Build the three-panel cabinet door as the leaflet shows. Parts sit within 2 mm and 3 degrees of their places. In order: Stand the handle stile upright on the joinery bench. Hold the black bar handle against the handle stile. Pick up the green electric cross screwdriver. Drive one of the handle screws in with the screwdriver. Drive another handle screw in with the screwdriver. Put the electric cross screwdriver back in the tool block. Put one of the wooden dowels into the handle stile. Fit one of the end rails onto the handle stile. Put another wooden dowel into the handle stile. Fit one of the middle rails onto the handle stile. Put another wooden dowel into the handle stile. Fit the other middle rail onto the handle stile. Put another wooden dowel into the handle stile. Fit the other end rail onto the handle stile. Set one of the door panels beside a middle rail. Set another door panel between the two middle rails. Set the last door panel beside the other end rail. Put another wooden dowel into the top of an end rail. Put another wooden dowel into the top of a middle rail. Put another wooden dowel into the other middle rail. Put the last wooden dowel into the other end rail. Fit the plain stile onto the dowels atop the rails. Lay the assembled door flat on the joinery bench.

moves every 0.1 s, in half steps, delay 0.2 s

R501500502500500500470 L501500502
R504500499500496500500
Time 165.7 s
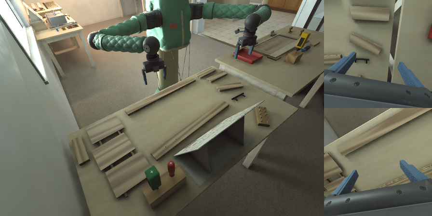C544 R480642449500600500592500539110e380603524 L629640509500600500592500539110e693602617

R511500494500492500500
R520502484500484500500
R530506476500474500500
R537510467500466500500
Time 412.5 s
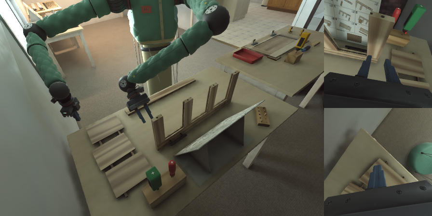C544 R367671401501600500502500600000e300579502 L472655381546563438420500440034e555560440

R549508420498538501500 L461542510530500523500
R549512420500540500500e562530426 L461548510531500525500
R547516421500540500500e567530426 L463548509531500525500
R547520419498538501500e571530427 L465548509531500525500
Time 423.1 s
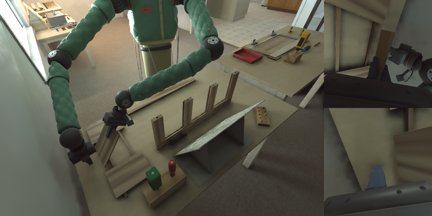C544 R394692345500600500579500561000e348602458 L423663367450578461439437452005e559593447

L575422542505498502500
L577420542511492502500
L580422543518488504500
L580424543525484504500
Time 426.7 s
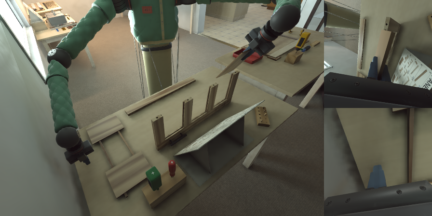C544 R393690344500600500579500561000e347601457 L590602428467586538548550428005e663553521

hold
hold
hold
hold
R498500501 L497500503
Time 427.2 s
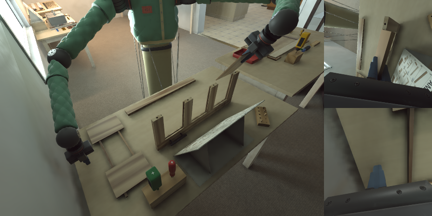C544 R393690344500600500579500561000e348601457 L590604428467587538548550428005e663554521

hold
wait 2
L498504501502500499500
L496508501
L496510501
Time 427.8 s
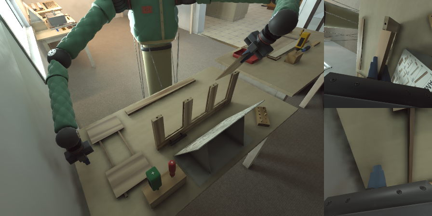C544 R393690344500600500579500561000e348601457 L590604428467587538548550428005e663554521

L499508503
R499500503 L502508499
L503508497
L503506497
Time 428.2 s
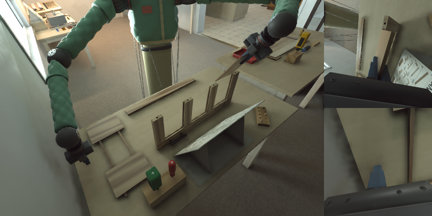C544 R393690344500600500579500561000e348601457 L589606428468586538548550428005e663554520

L504502499
L503500503497500499500
L503498508495500498500
L498496511492500496500
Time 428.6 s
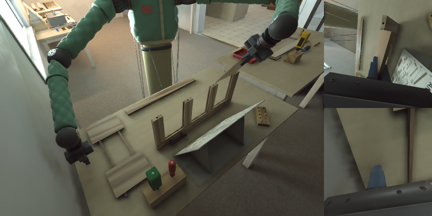C544 R393690344500600500579500561000e347601457 L590607427468586538548550428005e663555519

L493494515490500491500
L486492520486500486500
L481492524483500483500
L482496520485500482500
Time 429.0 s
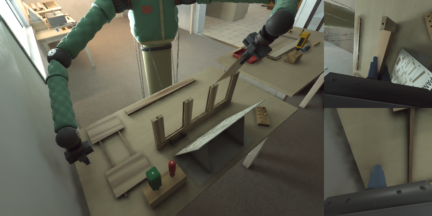C544 R393690344500600500579500561000e347601457 L589606429472590533550543425005e664554522

L484498514490500485500
L488500509494498489500
L494502507495498493500
L496504508495496493500
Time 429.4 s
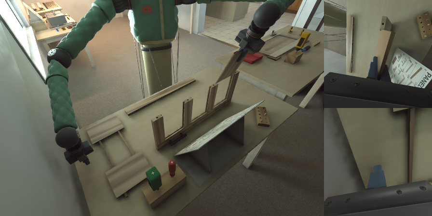C544 R393690344500600500579500561000e348601457 L586605432481595524555530422005e665552525

L496504508493494492500
L493504511492494490500
L490504514490496489500
L487500517487498488500
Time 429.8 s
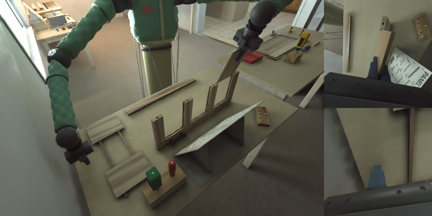C544 R393690344500600500579500561000e348601457 L585605433484597519558525423005e666552526

R499500503 L486502520485500488500
L484504521485500488500e502494506
L484506521485502488500e498492501
L484506519488502490500
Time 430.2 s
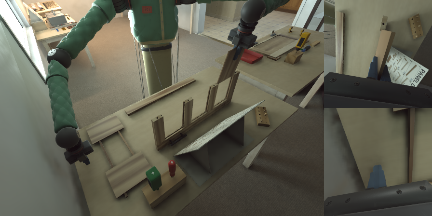C544 R393690344500600500579500561000e348601457 L583605436493599509560512421005e666552528

L487508516490502491500
L492502512494500496500
hold
L499500503
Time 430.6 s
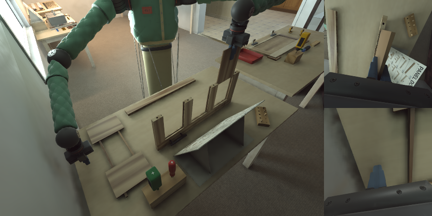C544 R393690344500600500579500561000e347602457 L580607439500600501559501420005e667551530

hold
hold
hold
hold
L501502504
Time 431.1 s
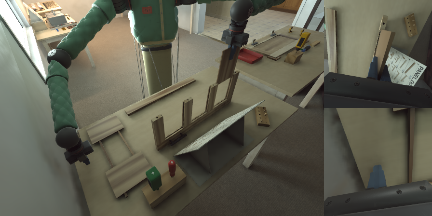C544 R393690344500600500579500561000e347602457 L580607440500600501560501420005e667551530

hold
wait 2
L499506503
L499514503
L499528503
